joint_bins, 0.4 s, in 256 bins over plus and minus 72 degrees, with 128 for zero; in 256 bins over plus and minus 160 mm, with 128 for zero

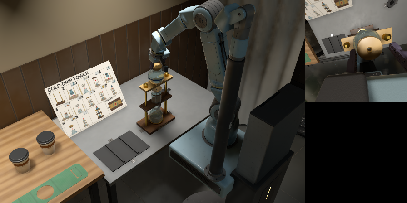R joints -24 12 -23 123 0 31 -12, 497 24 398, 33 0 -94, -1 -100 0, 71. Torso joints 577. Base. Camera -513 946 1285, 57 -52 -63, -67 -74 0

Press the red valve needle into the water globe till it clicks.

126 115 123 133 117 137 131 253 128 128 128 128
